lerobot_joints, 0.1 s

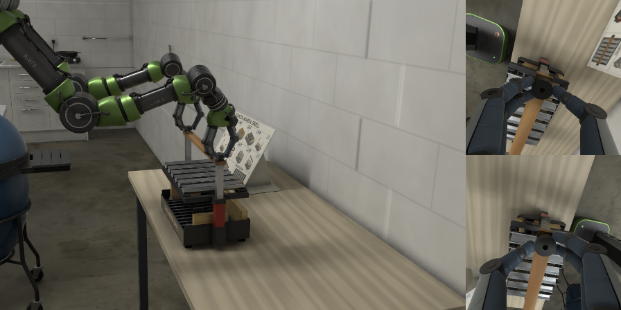R joints 7 31 80 16 -74 157, 705 -268 310, 0 0 -100, -96 -29 0, 26, tips 0 -21 144, 12 22 146, -12 22 146. L joints -12 32 78 -17 -74 -154, 704 126 311, -1 1 -100, 97 25 0, 25, tips 0 21 145, 12 -22 147, -12 -20 146. Torso joints 830. Base. Camera 249 -1731 728, 31 91 -26, 95 -31 2
{"right_j1.pos": 7.0, "right_j2.pos": 30.8, "right_j3.pos": 79.9, "right_j4.pos": 16.0, "right_j5.pos": -73.8, "right_j6.pos": 156.6, "right_grip.pos": 20, "right_thumb_x.pos": 0.0, "right_thumb_y.pos": -20.8, "right_thumb_z.pos": 144.2, "right_index_x.pos": 11.5, "right_index_y.pos": 21.8, "right_index_z.pos": 146.0, "right_middle_x.pos": -11.5, "right_middle_y.pos": 22.3, "right_middle_z.pos": 146.4, "left_j1.pos": -11.6, "left_j2.pos": 31.7, "left_j3.pos": 78.5, "left_j4.pos": -17.5, "left_j5.pos": -74.2, "left_j6.pos": -154.4, "left_grip.pos": 20, "left_thumb_x.pos": 0.0, "left_thumb_y.pos": 21.3, "left_thumb_z.pos": 144.6, "left_index_x.pos": 11.5, "left_index_y.pos": -22.1, "left_index_z.pos": 146.7, "left_middle_x.pos": -11.5, "left_middle_y.pos": -19.8, "left_middle_z.pos": 146.0, "t1.pos": 830.5, "forward.pos": 0.0, "left.pos": 0.0, "turn_left.pos": 0.0}

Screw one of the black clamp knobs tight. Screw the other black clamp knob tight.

{"right_j1.pos": 9.1, "right_j2.pos": 33.8, "right_j3.pos": 75.1, "right_j4.pos": 29.7, "right_j5.pos": -81.6, "right_j6.pos": 133.4, "right_grip.pos": 23, "right_thumb_x.pos": 0.0, "right_thumb_y.pos": -21.7, "right_thumb_z.pos": 143.8, "right_index_x.pos": 11.5, "right_index_y.pos": 23.8, "right_index_z.pos": 146.0, "right_middle_x.pos": -11.5, "right_middle_y.pos": 24.2, "right_middle_z.pos": 146.4, "left_j1.pos": -13.6, "left_j2.pos": 34.7, "left_j3.pos": 73.6, "left_j4.pos": -30.5, "left_j5.pos": -82.1, "left_j6.pos": -131.5, "left_grip.pos": 22, "left_thumb_x.pos": 0.0, "left_thumb_y.pos": 22.8, "left_thumb_z.pos": 144.5, "left_index_x.pos": 11.5, "left_index_y.pos": -24.7, "left_index_z.pos": 146.7, "left_middle_x.pos": -11.5, "left_middle_y.pos": -22.4, "left_middle_z.pos": 146.1, "t1.pos": 830.6, "forward.pos": 0.1, "left.pos": 0.0, "turn_left.pos": 0.0}
